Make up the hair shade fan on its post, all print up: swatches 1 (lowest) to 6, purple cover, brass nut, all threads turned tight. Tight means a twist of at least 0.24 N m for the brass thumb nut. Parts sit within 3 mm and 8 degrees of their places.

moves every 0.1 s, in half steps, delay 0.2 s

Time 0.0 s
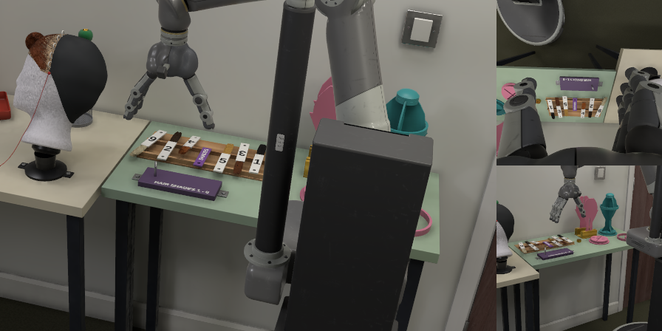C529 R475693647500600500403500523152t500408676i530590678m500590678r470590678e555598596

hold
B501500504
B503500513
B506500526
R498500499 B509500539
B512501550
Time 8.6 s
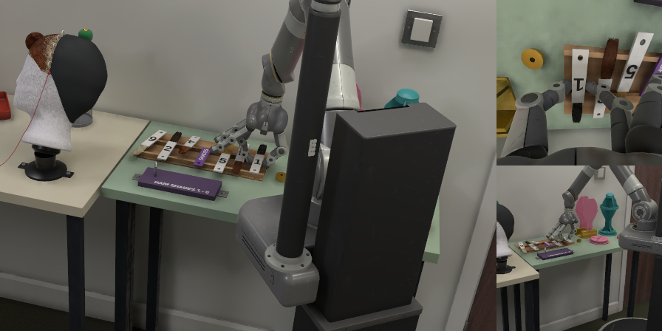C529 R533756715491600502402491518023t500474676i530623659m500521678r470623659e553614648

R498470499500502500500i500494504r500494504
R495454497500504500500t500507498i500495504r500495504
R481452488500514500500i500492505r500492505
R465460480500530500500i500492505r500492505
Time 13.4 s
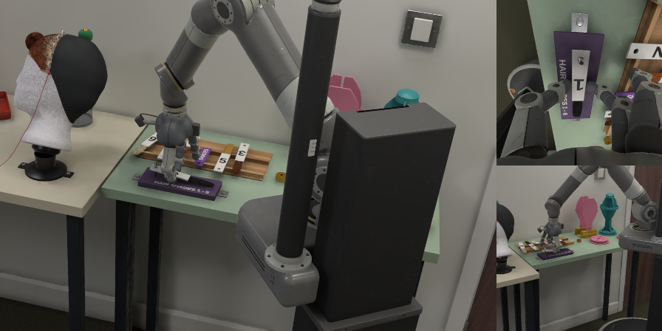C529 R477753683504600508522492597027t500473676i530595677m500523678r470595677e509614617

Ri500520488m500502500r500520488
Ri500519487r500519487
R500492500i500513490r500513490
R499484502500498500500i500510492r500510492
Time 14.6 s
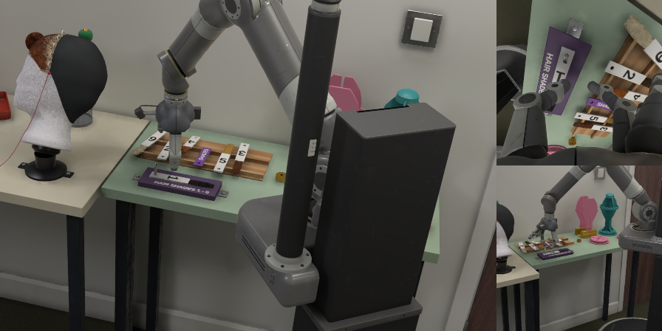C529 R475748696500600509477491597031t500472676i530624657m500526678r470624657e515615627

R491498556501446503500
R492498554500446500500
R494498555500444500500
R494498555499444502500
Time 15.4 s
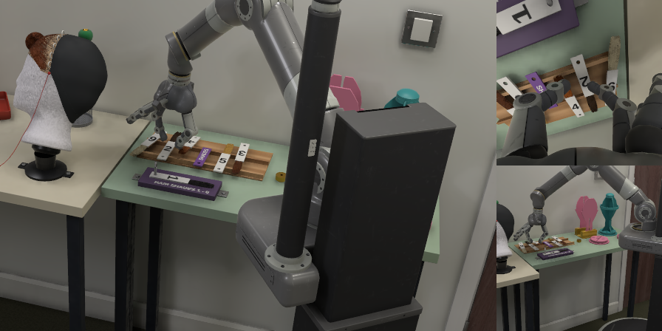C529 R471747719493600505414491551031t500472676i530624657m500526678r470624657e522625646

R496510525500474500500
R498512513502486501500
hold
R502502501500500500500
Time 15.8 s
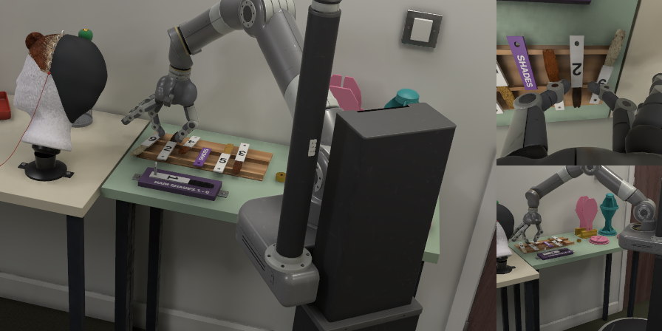C529 R470748728491600502403491524031t500472676i530624657m500526678r470624657e524632654

hold
hold
R498506499
R498512499
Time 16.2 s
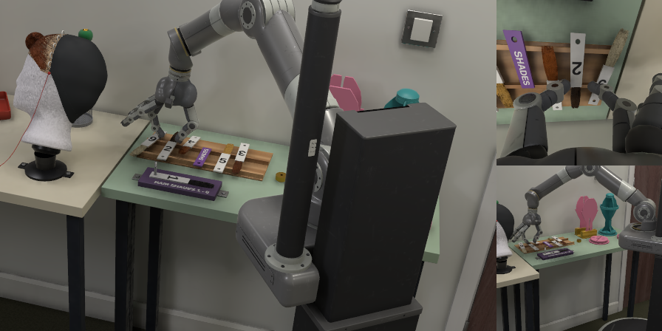C529 R470749729491600502403491522031t500472676i530624657m500526678r470624657e524633655

R500518500
R500518500
R500516500
R500514500
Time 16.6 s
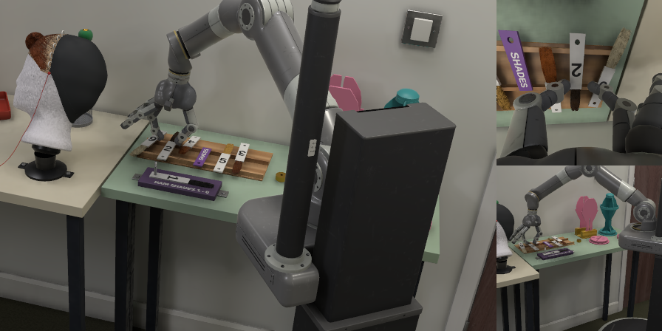C529 R470752729491600502403491522031t500472676i530624657m500526678r470624657e524634656

R500512500
R501510498m500496500
R503508499m500495500
R507502499
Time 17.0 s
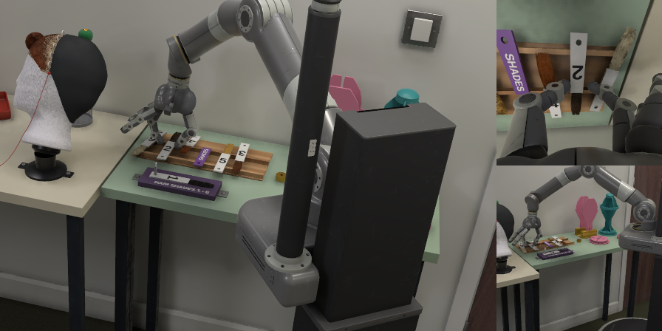C529 R470755729491600502403491522030t500472675i530624657m500526678r470624657e523636657

Rm500495500
Rm500495500
Rm500495500
Rm500499500
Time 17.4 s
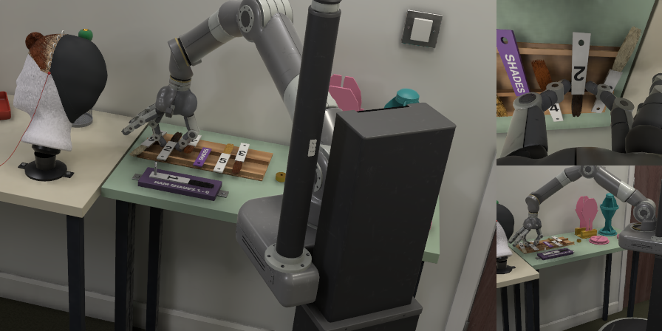C529 R471756729491600502403491522025t500472675i530624657m500521678r470624657e524635657

Rt500503500i500499501m500497499r500499501
Rt500506499i500494505m500493497r500494505
Rt500508498i500493506m500489496r500493506
Ri500492506r500492506
Rt500508498i500492506m500489496r500492506
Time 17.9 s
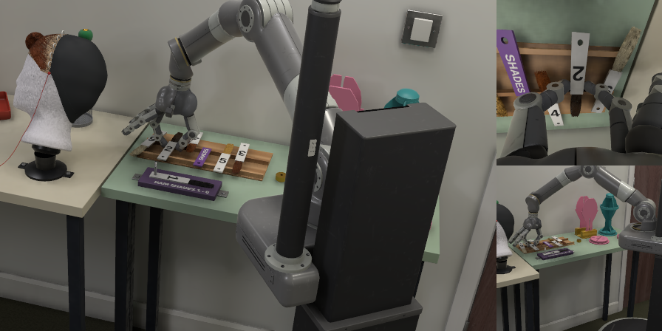C529 R471756729491600502403491522022t500473676i530623658m500518678r470623658e524635657

Ri500492506r500492506
Ri500492505r500492505
R500498500i500492505m500489496r500492505
R500490500i500492505r500492505
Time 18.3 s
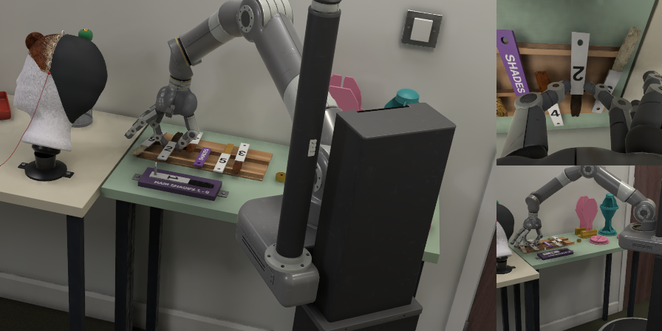C529 R471756729491600502403491522020t500473676i530613666m500517678r470613666e524635657

R501480498i500492505r500492505
R502464496500502500500i500492505r500492505
R502450492500508500500e499470475
R506454476500524500500
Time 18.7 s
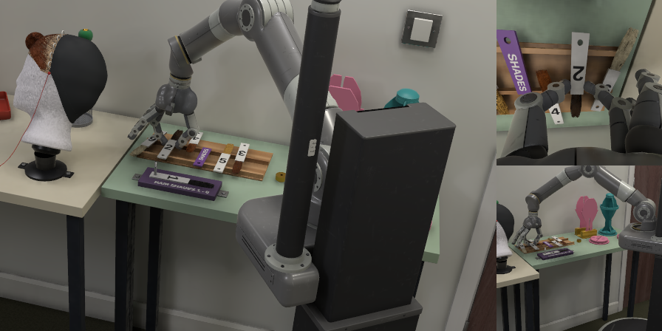C529 R471753728491600502403491522020t500473676i530602673m500517678r470602673e524633655

R510466458500540500500
R514480446500550500500
R514490442500554500500
R514496442498556499500
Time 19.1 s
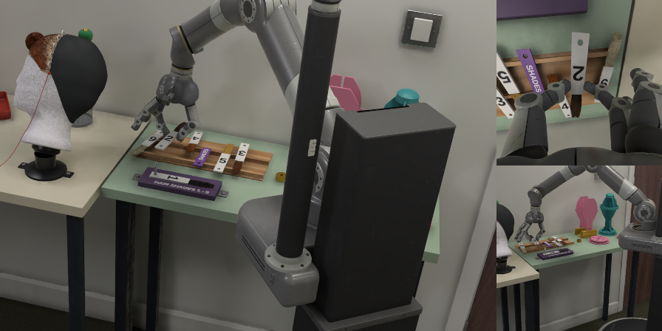C529 R472744722491599504410490543020t500474676i530598675m500517678r470598675e524623646

R514496442498556499500
R514496442498556499500
R513496439500556500500
R512496441501556498500
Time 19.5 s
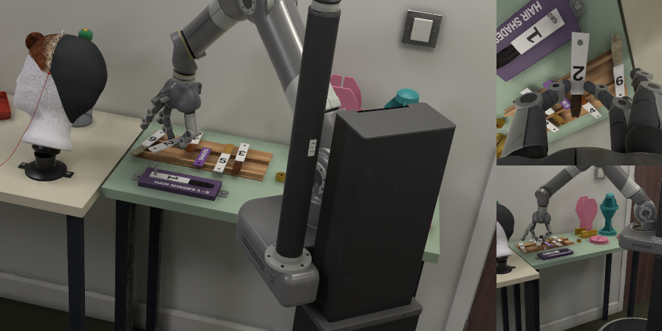C529 R476743709494600507437490577020t500473676i530598676m500517678r470598676e522615634

R514496442498556499500
R514496442498556499500
R516496443498556499500
R512498446498552499500
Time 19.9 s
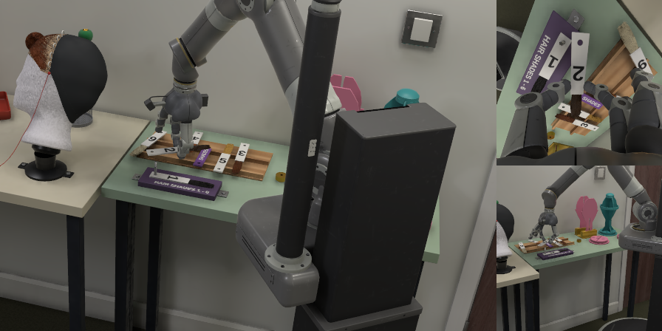C529 R479742696497600509476490597020t500473676i530598676m500517678r470598676e520610622

R510500454500544500500
R508504466501534498500
R506508479499522497500
R503512490498510499500
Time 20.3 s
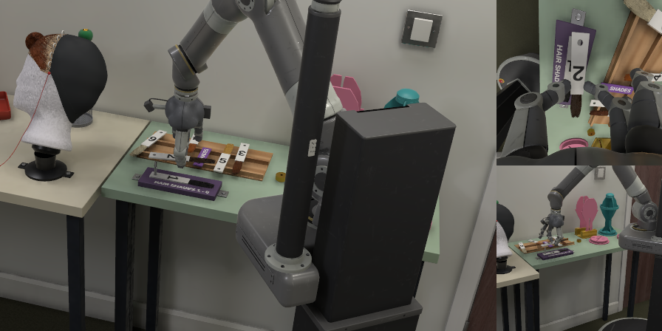C529 R482742685500600510510490599020t500473676i530598676m500517678r470598676e519607616

R501512498
R500512500
R500512500
R500512500
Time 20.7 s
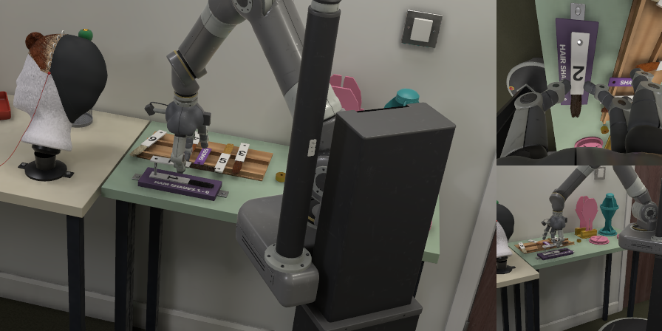C529 R483744682502600509521491597020t500473676i530598676m500517678r470598676e518607614

R501510498
R501506498
R500502500
hold
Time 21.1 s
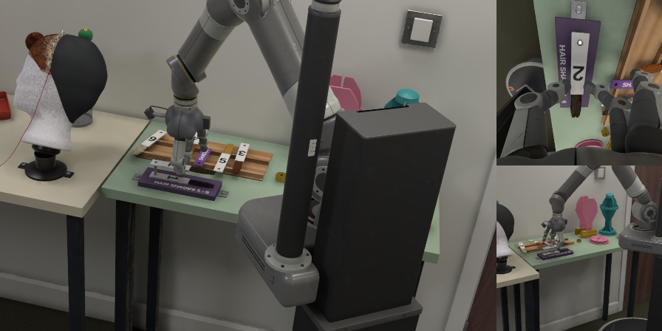C529 R482747682502600509520491597020t500473676i530598676m500517678r470598676e516609615

hold
R500504500
R500508500
R499516502
R500522500
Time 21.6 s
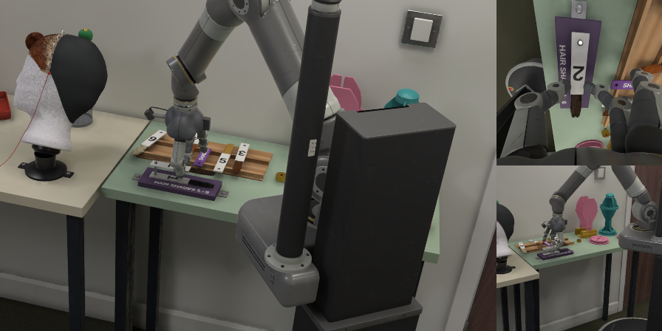C529 R482748682502600509520491597020t500473676i530598676m500517678r470598676e516609616

R500520500
R500514500t500506498m500492497
R500508500t500502499m500497499
R500504500t500499500m500501500
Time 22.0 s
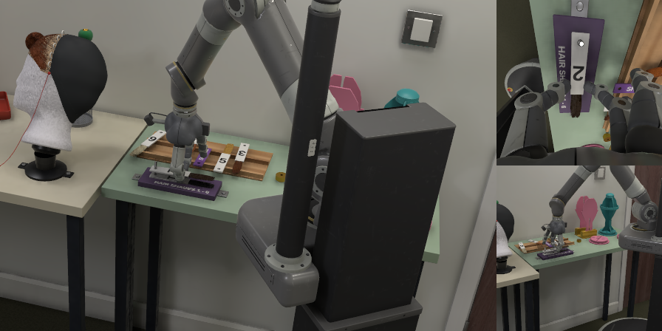C529 R482752682502600509520491597020t500473676i530598676m500517678r470598676e514611617

Rt500498500m500502500
Rt500497500m500503500
Rt500497500m500503500
Ri500503498m500504500r500503498
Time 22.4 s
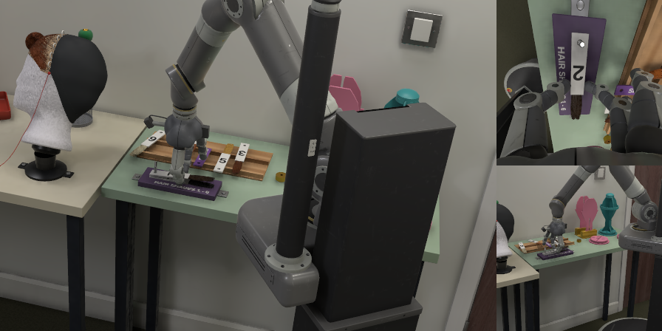C529 R482753682502600509520491597024t500472676i530598676m500520678r470598676e514611618

Rt500501500i500515491m500505500r500515491
R500498500i500516490r500516490
R500492500i500516489r500516489
R502484501500502500500i500514490r500514490
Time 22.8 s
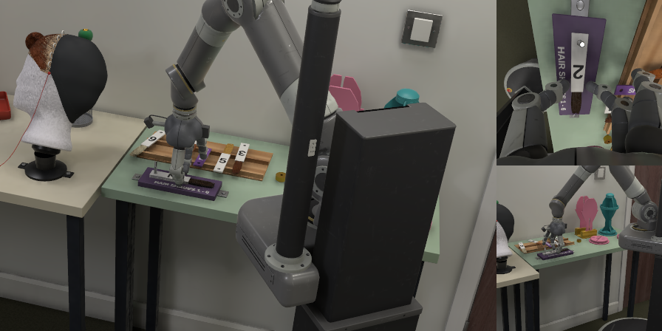C529 R482753682502600509520491597031t500470676i530606671m500524678r470606671e514611618

R510476507500508500500i500510492r500510492
R520474514500518500500i500507494r500507494
R531482527500532500500
R540494536500546500500
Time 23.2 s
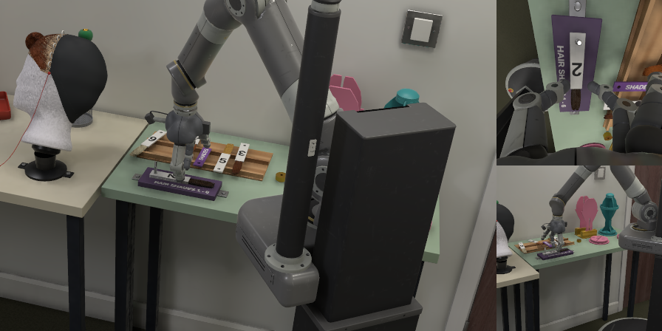C529 R483749683502600509523491597031t500471676i530621660m500526678r470621660e515610616

R546500542500552500500
R550500543500554500500
R551498544500554500500
R550500543500554500500
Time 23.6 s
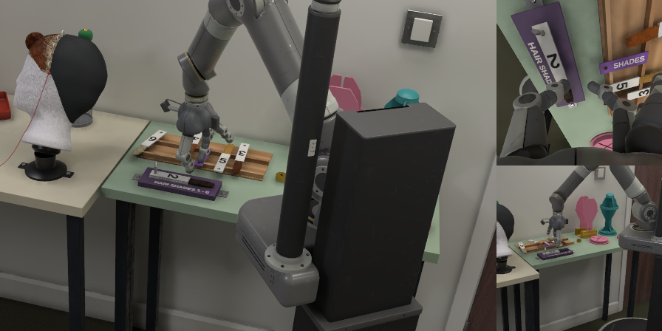C529 R493747692505600508557491582031t500471676i530624657m500526678r470624657e515611619

R550500543501554498500
R551500544501554498500e483522520
R551498544500554500500e483524525
R551500544500554500500e488524528
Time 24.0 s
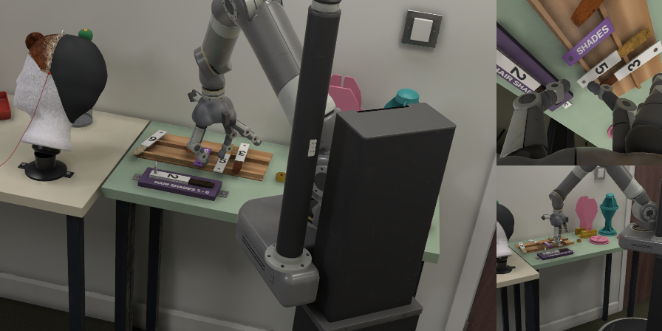C529 R503747700508600505583491555031t500471676i530624657m500526678r470624657e513614623

R550500543501554498500
R548500542501552498500
R543504535500544500500
R535508529500534500500
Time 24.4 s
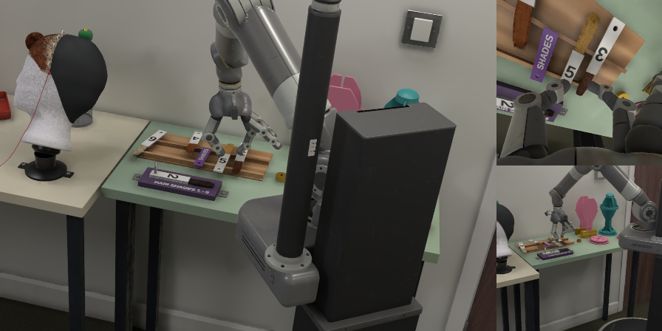C529 R514747710510600501598490515031t500471676i530624657m500526678r470624657e510620629

R520510519502522501500
R510512507502510501500
R504506502500504500500
hold
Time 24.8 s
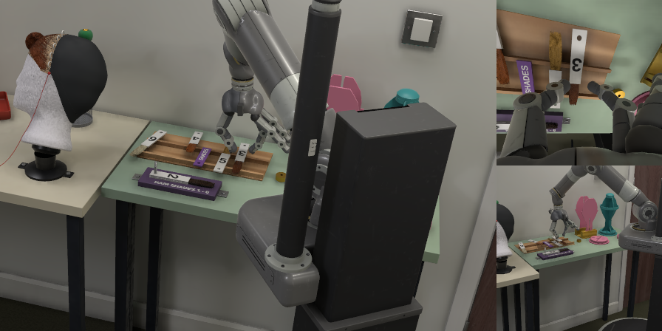C529 R522749717509600499599491487031t500471676i530624657m500526678r470624657e509625636

hold
hold
R500506500
R499512502500502500500
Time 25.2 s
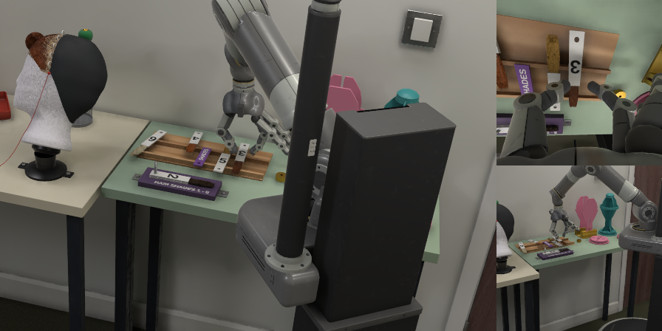C529 R522749717509600498599491486031t500471676i530624657m500526678r470624657e509625636

R498518504500504500500
R497520501
R500516500
R500514500
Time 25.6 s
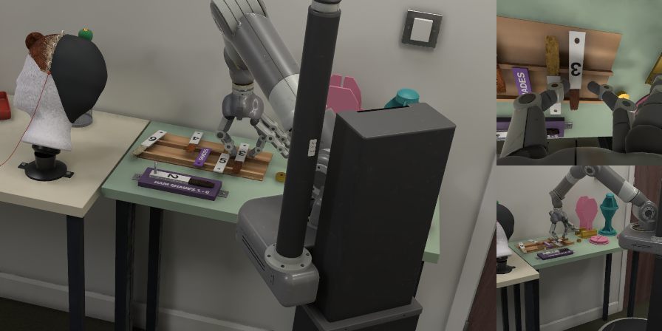C529 R522753717509600498598491484031t500471676i530624657m500526678r470624657e508628638

R500512500
R500512500m500496500
R496508500m500495500
R490500502m500495500
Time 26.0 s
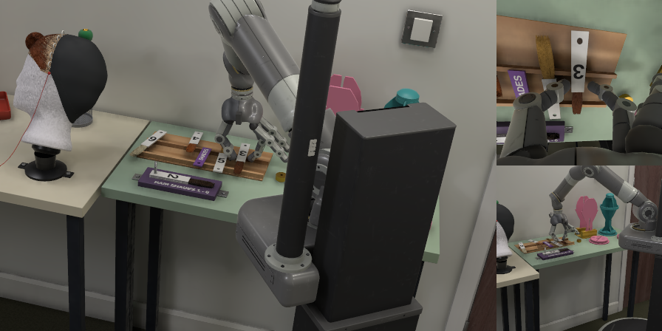C529 R522756717509600498598491484030t500471676i530624657m500525678r470624657e508629639

Rm500495500
Rm500495500
Rm500495500
R500500500m500495500
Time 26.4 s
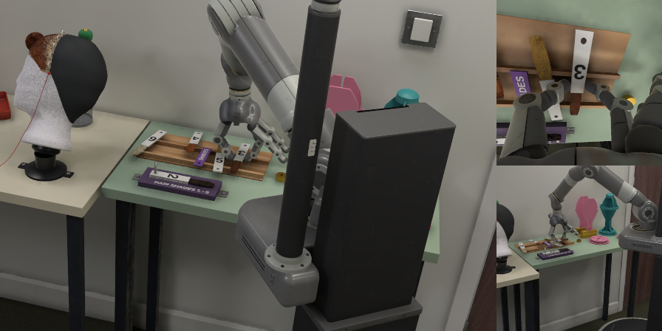C529 R520756717509600498598491484024t500471676i530624657m500519678r470624657e507629638

Rt500503499i500499501m500497498r500499501
Rt500506499i500495505m500493497r500495505
Rt500509498i500493506m500490496r500493506
Ri500493506m500490496r500493506
Ri500492506m500489496r500492506
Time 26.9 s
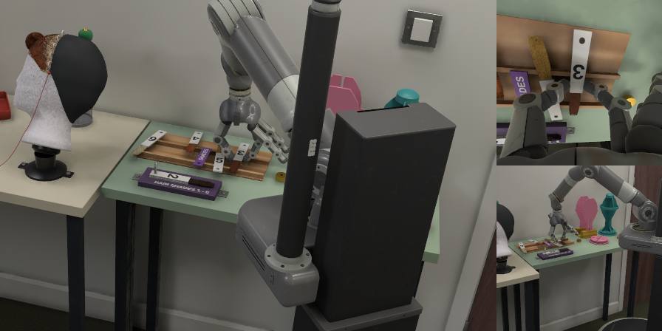C529 R520756717509600498598491484021t500472676i530622659m500517678r470622659e507629638

Ri500492506r500492506
Ri500492506r500492506
R500498500i500492505r500492505
R500490500i500493505r500493505
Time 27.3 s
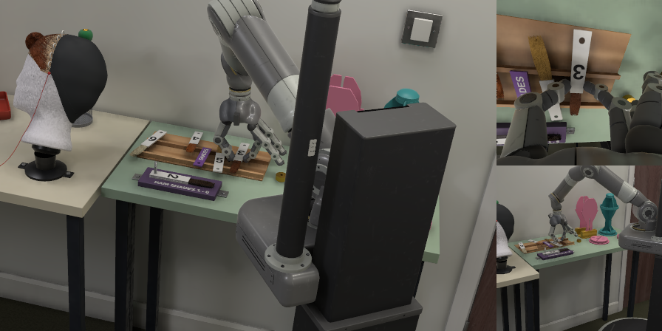C529 R520756717509600498598491484021t500473676i530614666m500517678r470614666e507629638

R500480500
R499464497500498500500i500496502r500496502
R495452493501492498500i500502499r500502499
R480454481500476500500i500502498r500502498
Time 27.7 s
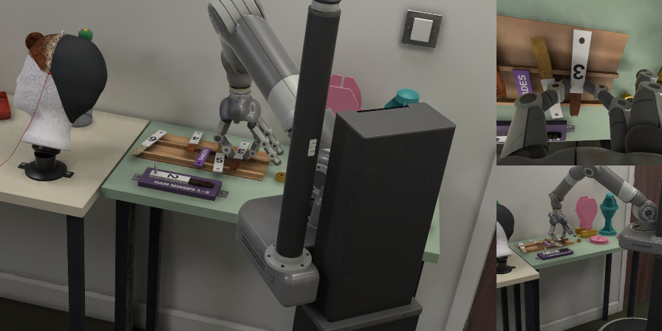C529 R520753717509600498598491485021t500473676i530606672m500517678r470606672e508627637

R465466468500460500500i500499500r500499500
R457480460500450500500
R453492456498446499500i500495503r500495503
R453496456498444499500i500495503r500495503
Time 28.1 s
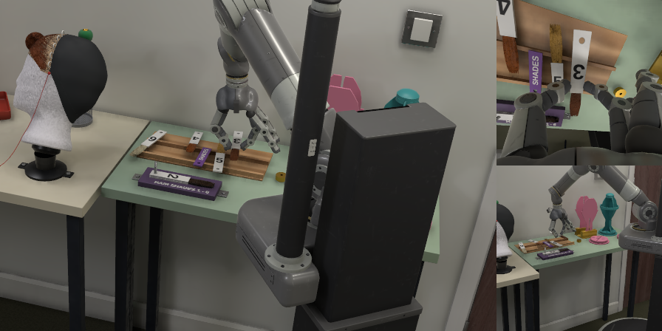C529 R515744712509600501599491507021t500473676i530604672m500517678r470604672e510619628

R453498456498444499500
R454496454500444500500
R453496456500444500500
R453496456498444499500
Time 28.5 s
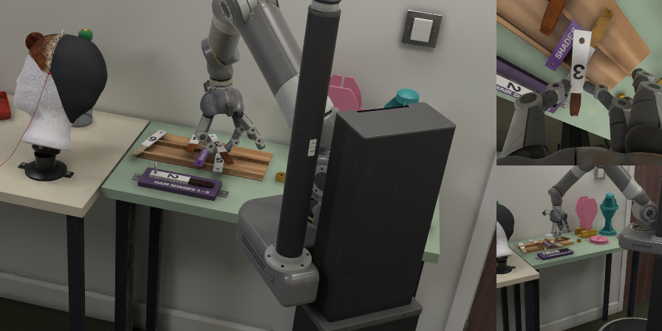C529 R505743703509600504589490544021t500473676i530600675m500517678r470600675e512615623

R453496456498444499500
R453496456499444502500
R455496457499444502500
R457498460500448500500
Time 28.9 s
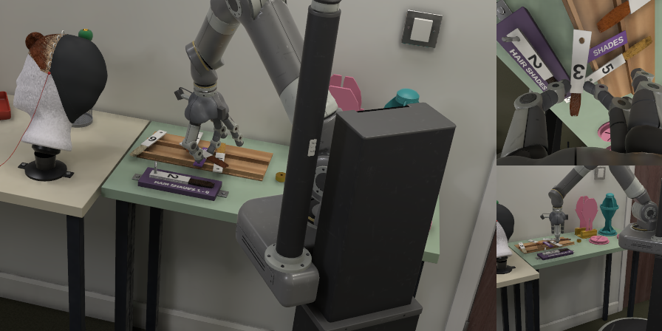C529 R495742694507599507562490578021t500473676i530599675m500517678r470599675e515610617

R462502465498456499500
R473504475497468501500
R485506486499480502500
R495510493500490500500
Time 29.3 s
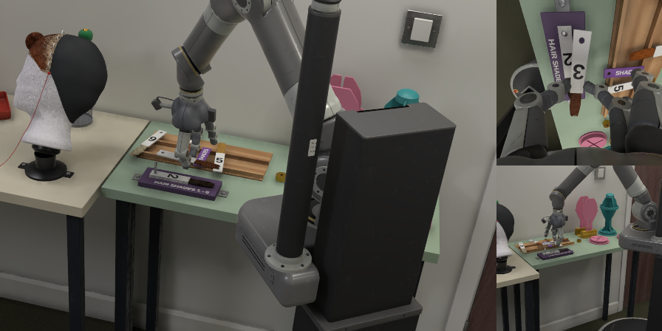C529 R484742684503600509523491597021t500473676i530599675m500517678r470599675e518607614

R499512497500498500500
R498512499
R500512500
R502512501
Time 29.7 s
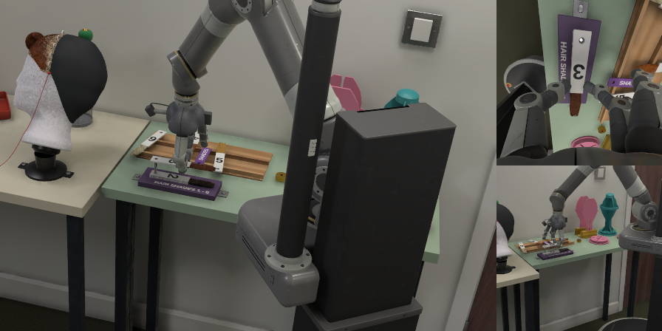C529 R483744682502600509517491598021t500473676i530599675m500517678r470599675e517608614

R500510500
R500506500
hold
hold
